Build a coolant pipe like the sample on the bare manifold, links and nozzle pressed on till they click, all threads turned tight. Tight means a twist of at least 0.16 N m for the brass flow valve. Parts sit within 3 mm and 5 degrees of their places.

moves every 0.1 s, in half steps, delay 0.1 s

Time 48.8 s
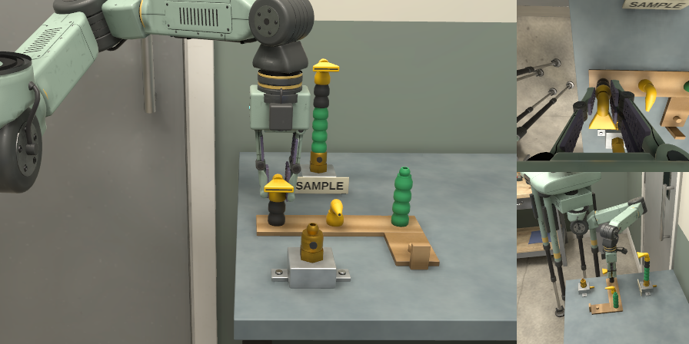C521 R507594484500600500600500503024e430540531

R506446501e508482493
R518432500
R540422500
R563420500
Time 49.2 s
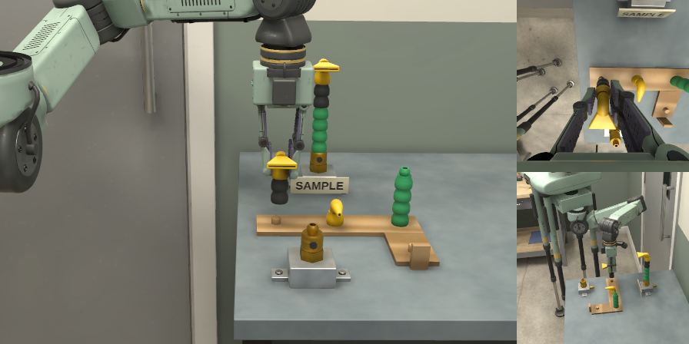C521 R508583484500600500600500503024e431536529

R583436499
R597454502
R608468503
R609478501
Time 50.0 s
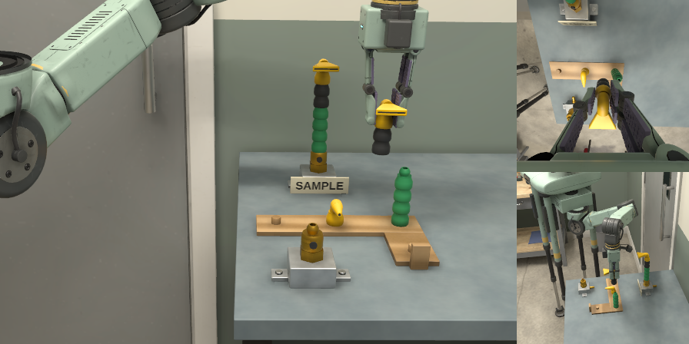C521 R547565484499600499600501503024e464528511

R529502501
R511502501
hold
hold
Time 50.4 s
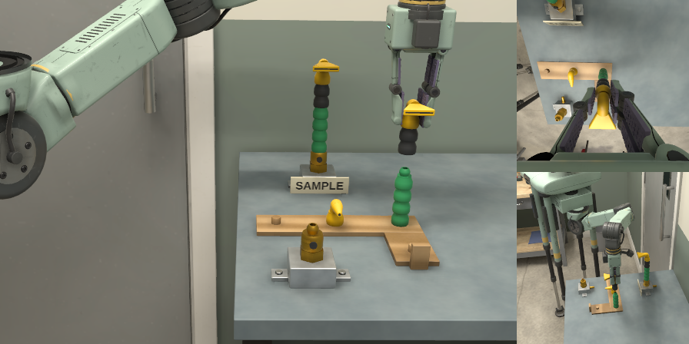C521 R554565484500600500600500503024e470529507

hold
R500512500503500499500
R500524500
R501534498
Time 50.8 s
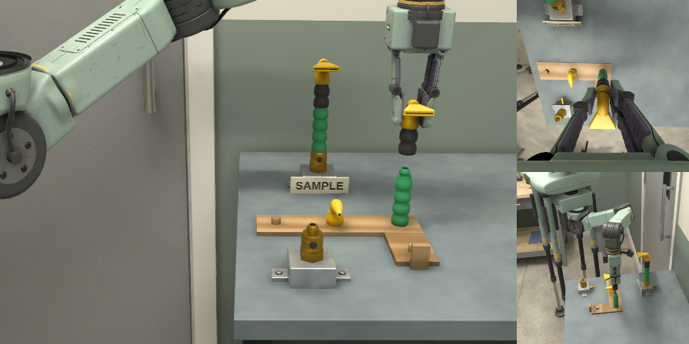C521 R554566484500600501600500503024e470529507

R501536498e501522512
R500530500
R500518500502500501514
R500510500
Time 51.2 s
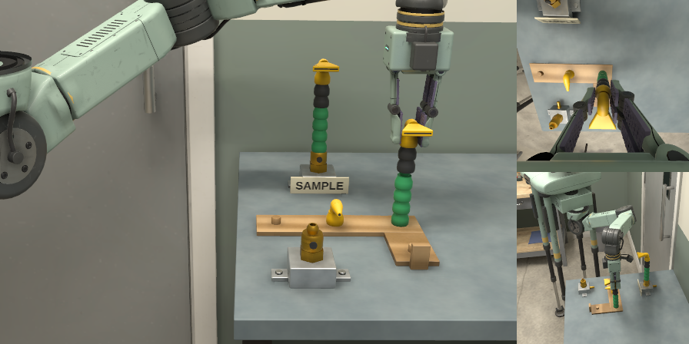C521 R554572484500600501600500503024e470532509

R501504498500500500500
R500500500
hold
hold
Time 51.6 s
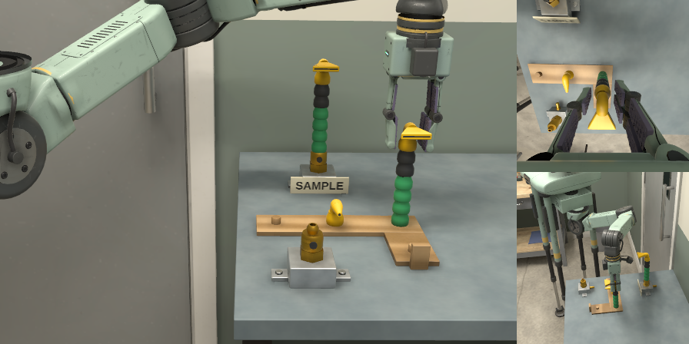C521 R554574484500600502600500503039e470533509

R500502500
R500512500
R499524502
R499534502498502499500
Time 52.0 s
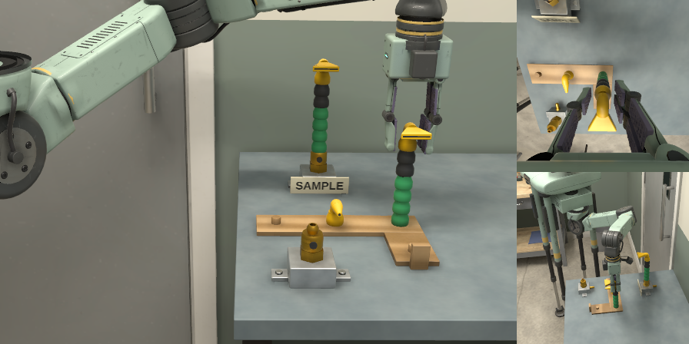C521 R554575484500600502600500503039e470533510

R499536502
R499530502
R500524500497500501500
hold
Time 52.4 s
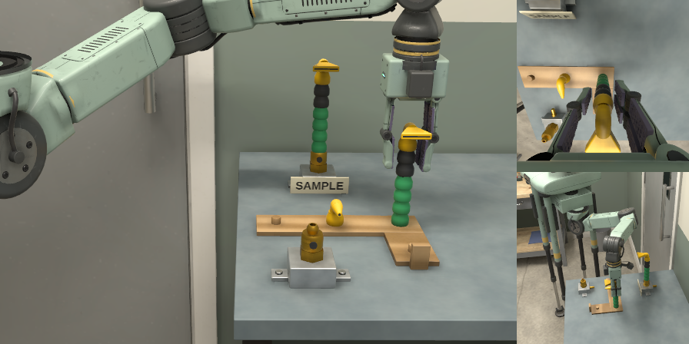C521 R554582484500600501600500502039e469537512

R500504500
hold
R500500500500500500462
hold
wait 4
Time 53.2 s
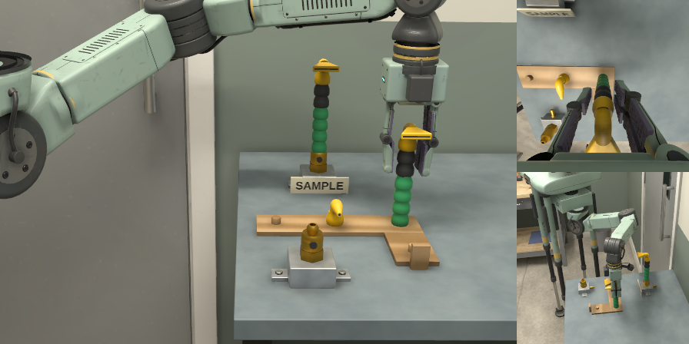C521 R554583485500600500600500502039e469538512

hold
hold
hold
hold
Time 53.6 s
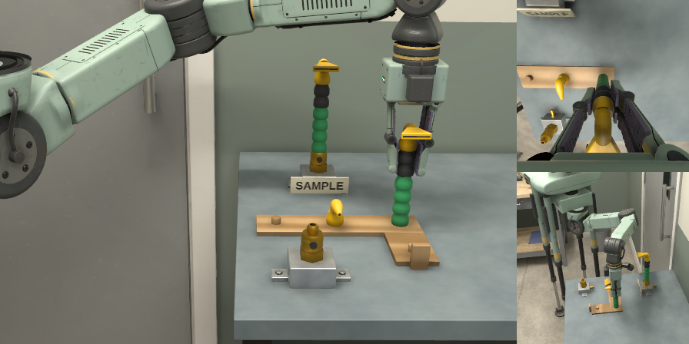C521 R554583485500600500600500502025e469538512

hold
hold
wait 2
R500504500
R500510500
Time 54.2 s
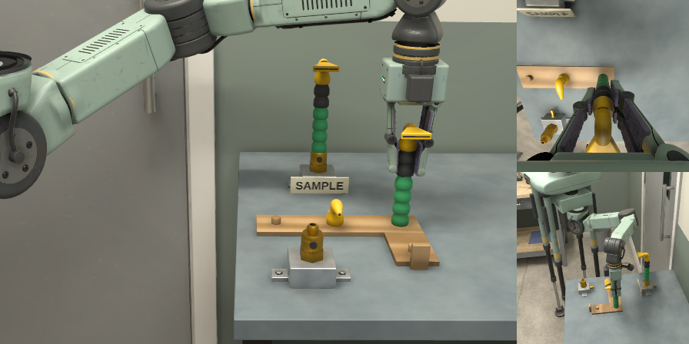C521 R554583484500600500600500502024e469538512

R500514500
R500520500
hold
hold
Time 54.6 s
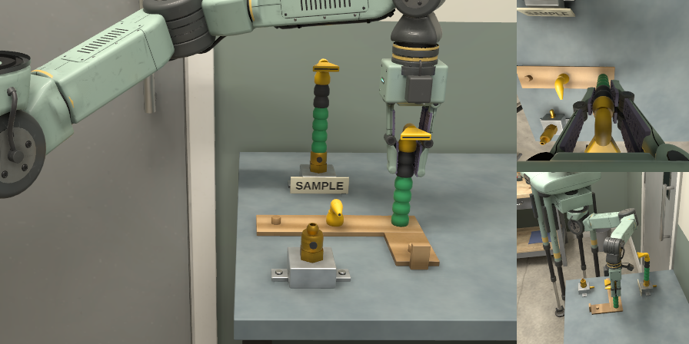C521 R554584484501600500600499502024e469538512

hold
R500508500
R500494500
R500480500
R499464497
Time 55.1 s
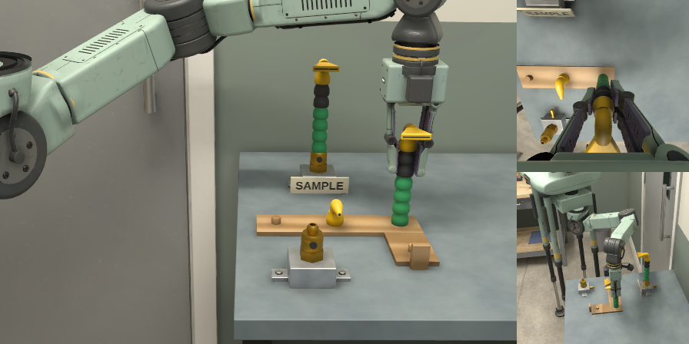C521 R554583484500600500600500502024e469538512

R491448491
R481436479
R460434460
R441442439
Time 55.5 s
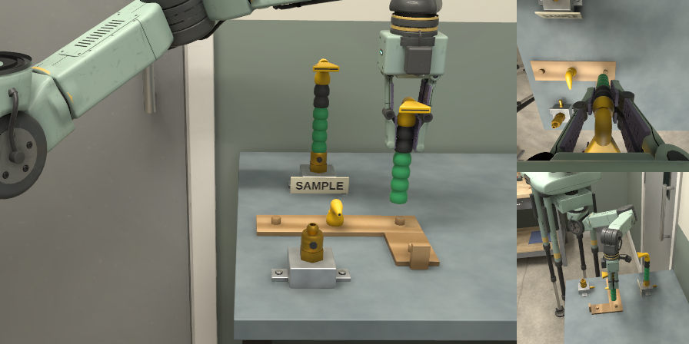C521 R551571481500600500600500502024e468532510

R429456427
R423468421e470476507
R421478420499500502500e475480505
R421484420e476480504
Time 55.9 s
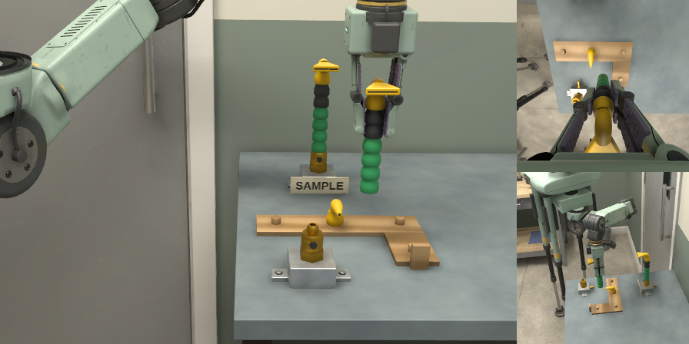C521 R535563466501600500600499502024e461525511

R426488425e484484501
R432492430e503508504
R447496445e510514503
R465500462e507506499
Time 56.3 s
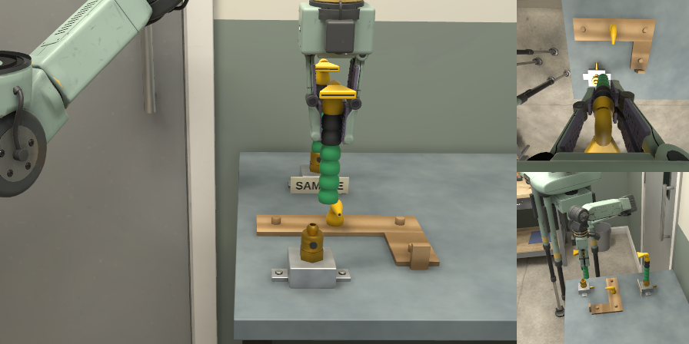C521 R520560450501600501600499502024e458523512

R481500479
hold
hold
hold
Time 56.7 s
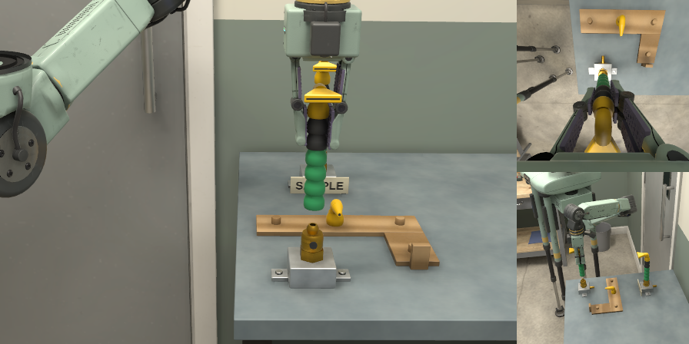C521 R517560447500600500600500502024e459523512

R500510500
R500522500
R500534500
R500536500
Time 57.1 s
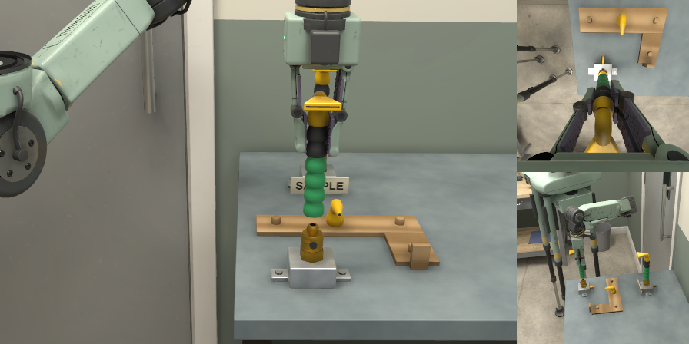C521 R517563447500600500600500502024e459524512

R500528500
R500518500500498500514
R500510500
R500502500500500500500
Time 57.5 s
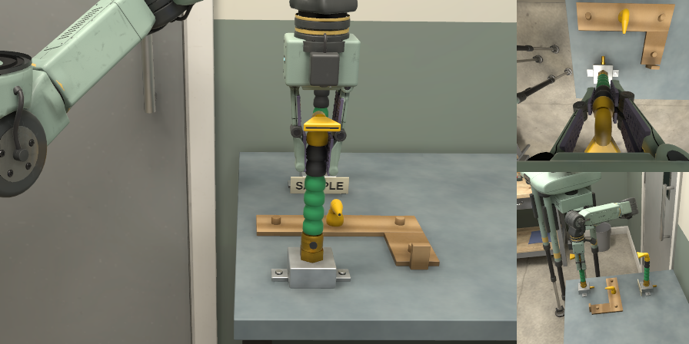C521 R517569446500600500600500503026e459526514

R500500500
hold
hold
R500502500
R500514500
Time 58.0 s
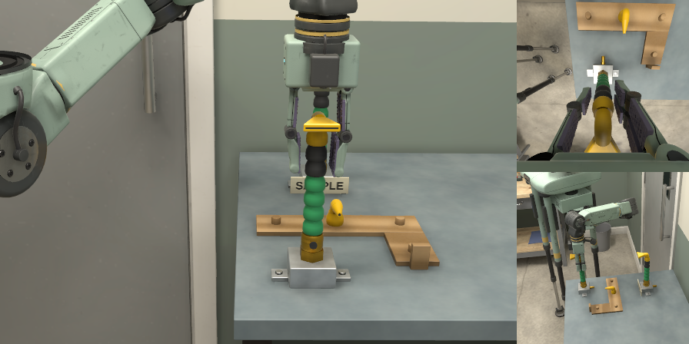C521 R517569446500600500600500502039e459526514

R500526500
R500528500500502500500
R500524500
R500514500
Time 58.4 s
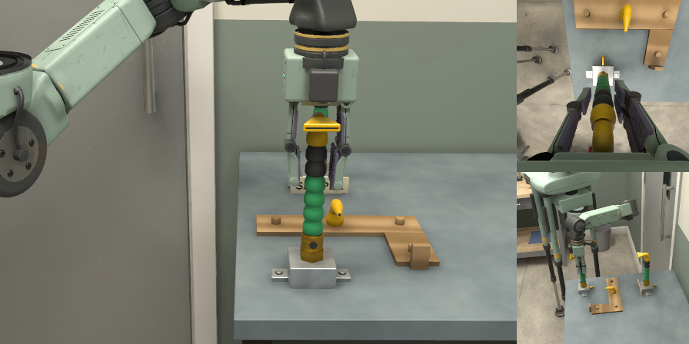C521 R517574446500600500600500501039e460528514

hold
hold
R500500500500500500462
hold
hold
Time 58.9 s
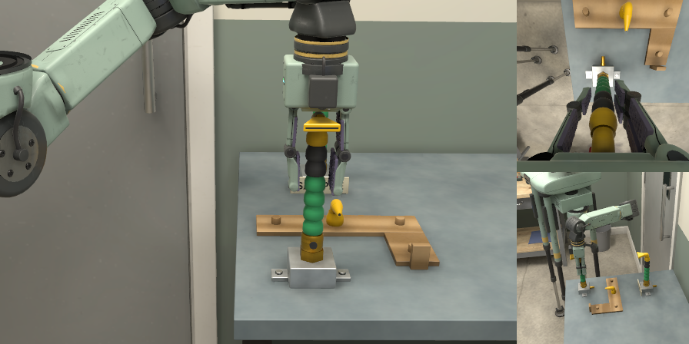C521 R517575446500600500600500501038e460529515

hold
hold
hold
hold
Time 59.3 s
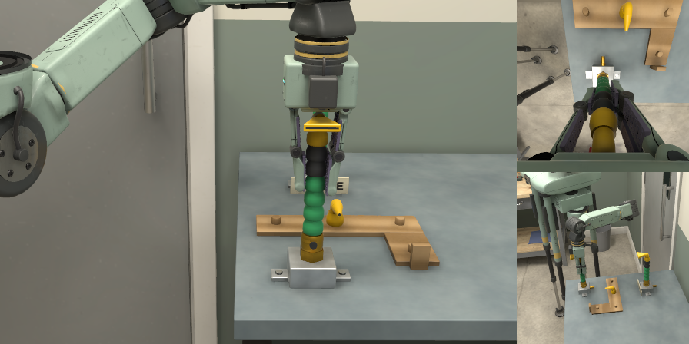C521 R517575446500600500600500501024e460529515

hold
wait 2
R500504500
R500510500e503510504
R500514500e503510504
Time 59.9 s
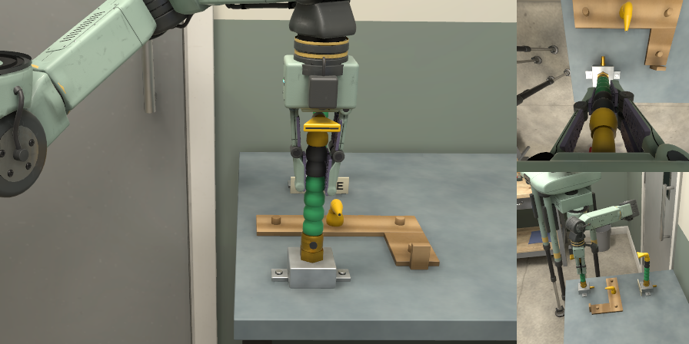C521 R517575446500600500600500501023e460529515

R500520500e502512505
hold
hold
R502510501
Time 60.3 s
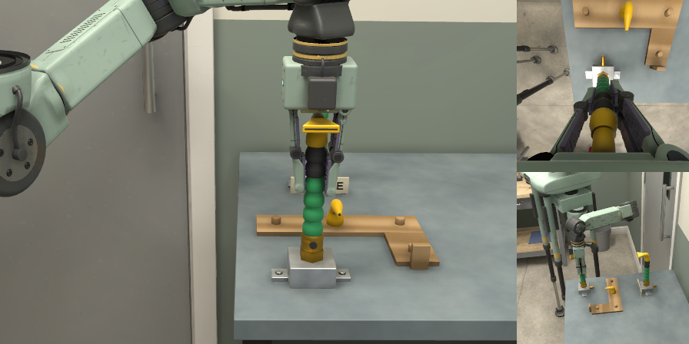C521 R517575446500600500600500501023e460530515

R502502501
R502498501
R502496501
hold
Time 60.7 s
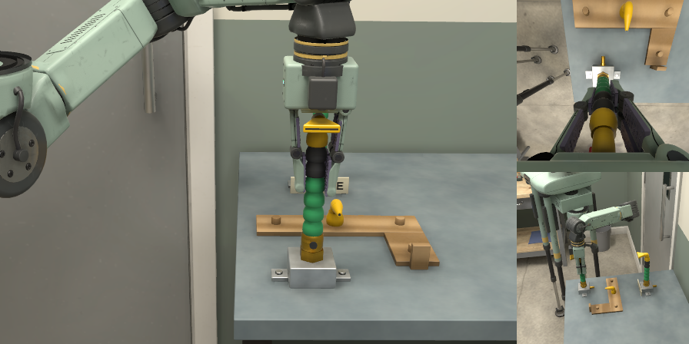C521 R517575446500600500600500501023e460530515

hold
R500498500
R500500500500500500523
hold
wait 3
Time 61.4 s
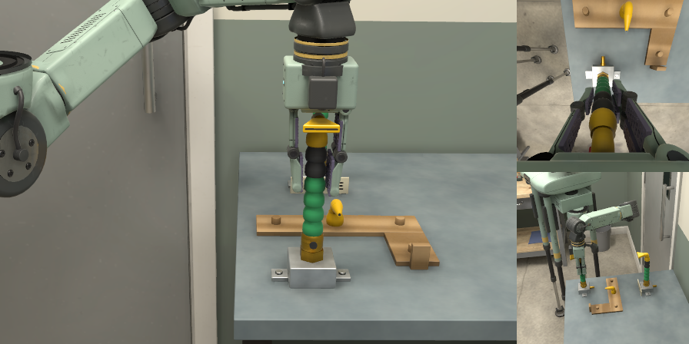C521 R517575446500600500600500501035e460530515

hold
R500498500500500500506
R500488500
R500478500500500500518
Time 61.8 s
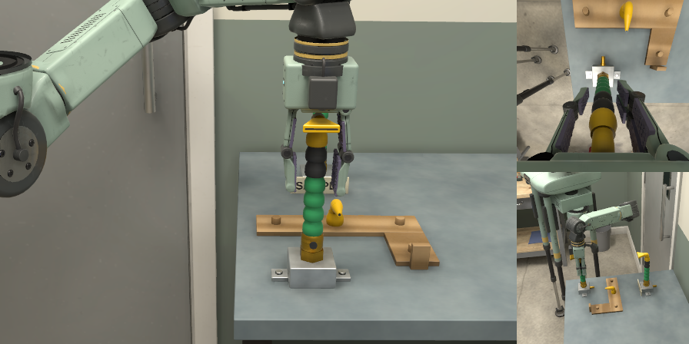C521 R517575446500600500600500501047e460530515

R501468503
R501464507500500500520
R499470520
R497480537500500500522
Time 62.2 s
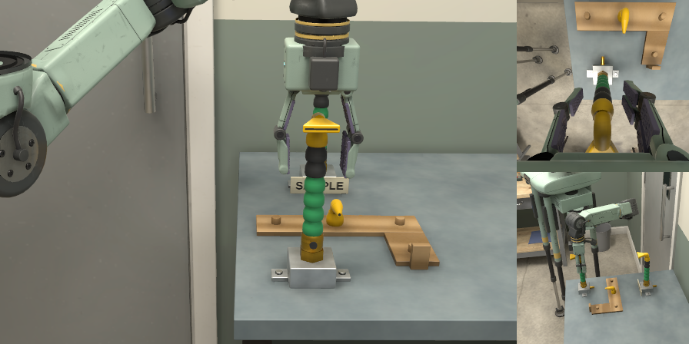C521 R517569447500600500600500501068e459527514

R500488554
R499488564500500500520
R499482569e469512522
R497478568502500501523e472510520
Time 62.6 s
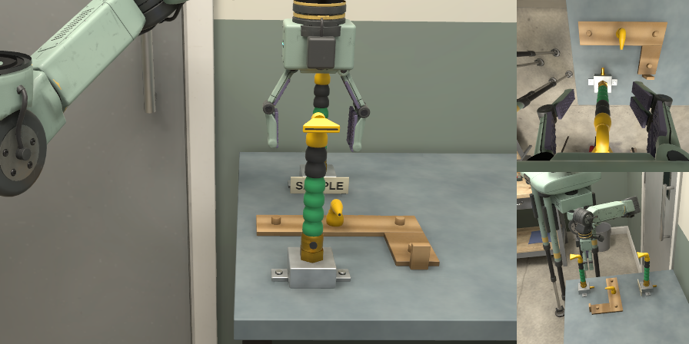C521 R517565457500600500600500501093e453528518

R499484555
R500492540
R501496521
hold
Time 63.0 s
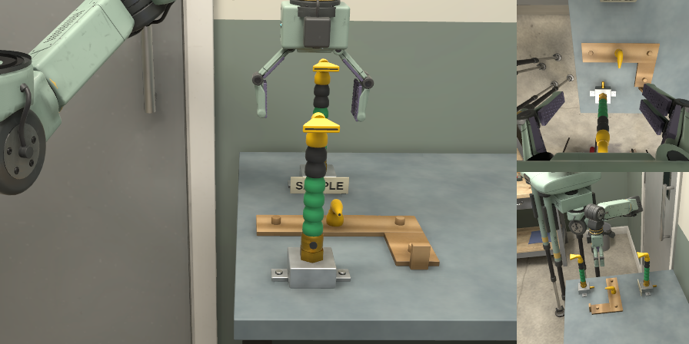C521 R516562469500600500600500501116e448529521

R500500500
hold
hold
hold
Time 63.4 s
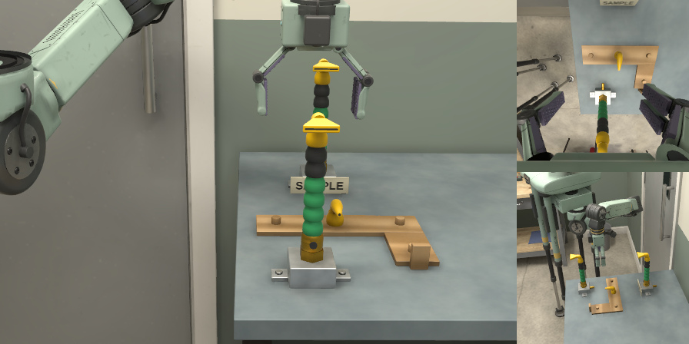C521 R516562470500600500600500501116e448529521

hold
hold
hold
hold
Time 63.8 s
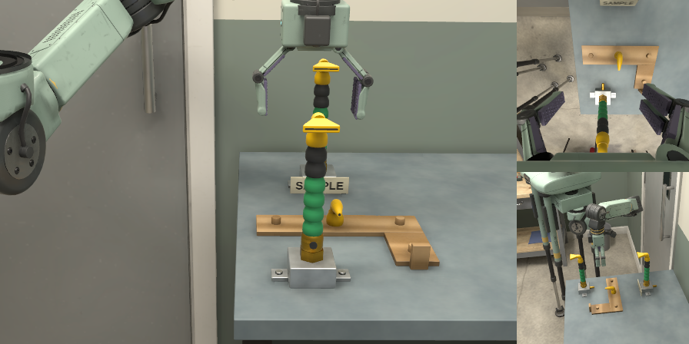C521 R516562470500600500600500501116e448529521

hold
hold
hold
hold
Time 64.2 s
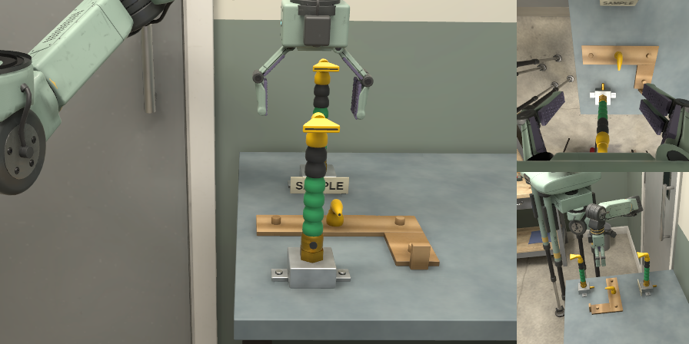C521 R516562470500600500600500501116e448529521

done
